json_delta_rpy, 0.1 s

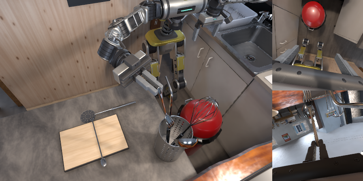R 677 -477 374, 92 38 -4, -37 92 13, 11. L 341 -26 216, 0 0 -100, 0 -100 0, 110. Camera 938 -649 759, -56 24 -79, 36 93 3

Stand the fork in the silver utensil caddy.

{"right": {"position": {"x": 2.7, "y": 1.6, "z": -11.7}, "rotation": {"roll": -0.1, "pitch": 1.1, "yaw": 0.0}, "grip": 0.00}}
